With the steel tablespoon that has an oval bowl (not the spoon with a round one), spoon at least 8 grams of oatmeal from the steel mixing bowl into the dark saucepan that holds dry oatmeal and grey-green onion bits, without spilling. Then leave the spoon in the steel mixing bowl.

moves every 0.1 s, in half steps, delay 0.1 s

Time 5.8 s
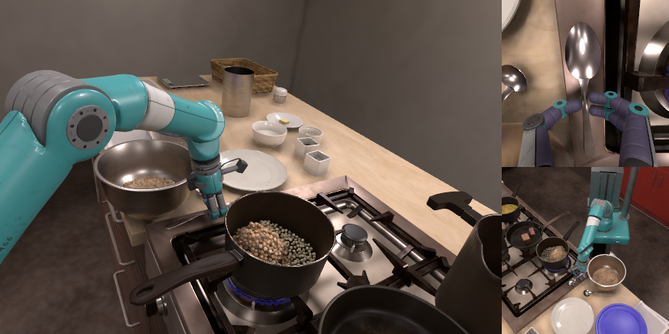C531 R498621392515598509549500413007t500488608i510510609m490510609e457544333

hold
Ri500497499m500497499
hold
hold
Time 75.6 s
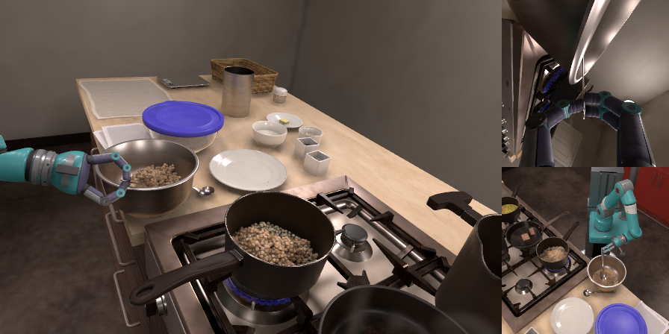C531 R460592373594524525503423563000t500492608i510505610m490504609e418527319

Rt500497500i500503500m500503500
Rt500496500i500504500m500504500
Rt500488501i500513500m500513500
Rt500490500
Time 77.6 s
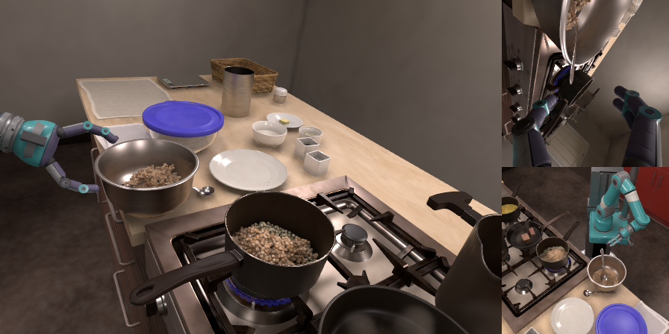C531 R448576370584550522523431568079t500452622i510546623m490546623e422520302

R492452499492500527500
R494464499495500519500
R498478498498500512500
R500490500
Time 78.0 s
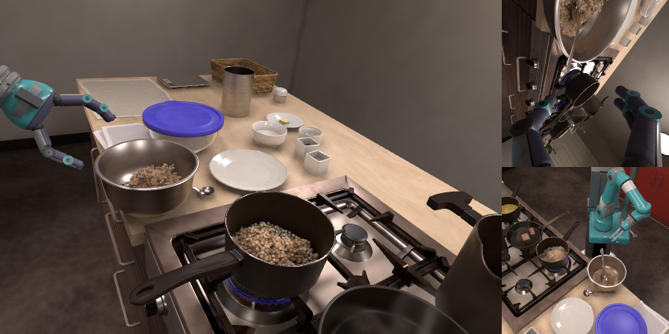C531 R446569369575563520533438571079t500453622i510547623m490547623e424519297

hold
hold
hold
R500500500
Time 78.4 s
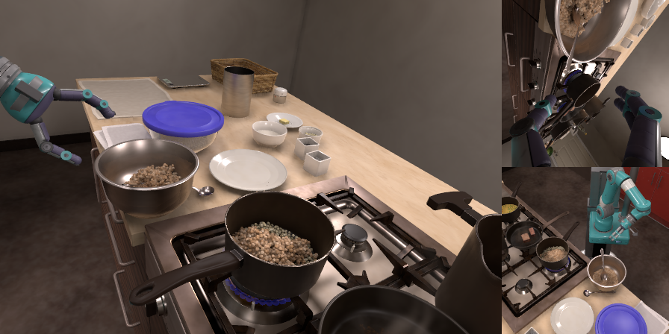C531 R446568369575564520534438571079t500453622i510547623m490547623e424519297

hold
R500500500498500500500
hold
R500500500
hold
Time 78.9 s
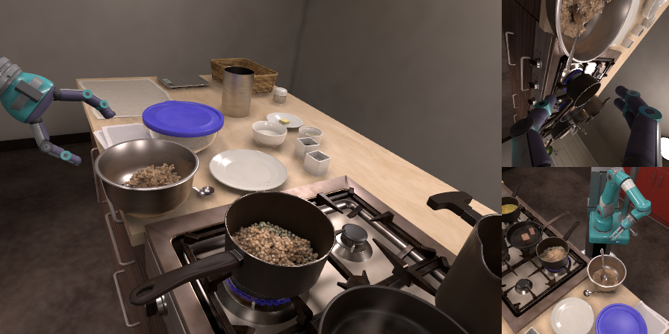C531 R446568369574564519534439572079t500453622i510547623m490547623e424519297

hold
hold
hold
hold
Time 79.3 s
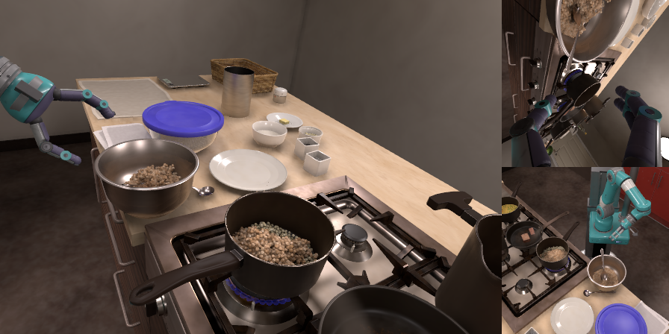C531 R446568369575564519534439572079t500453622i510547623m490547623e424519297

hold
hold
hold
hold
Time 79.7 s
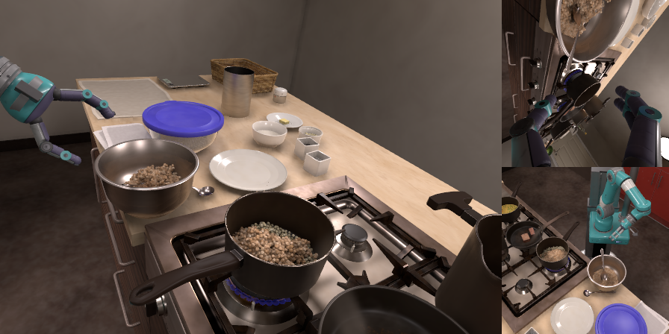C531 R446568369575564519534439572079t500453622i510547623m490547623e424519297

done
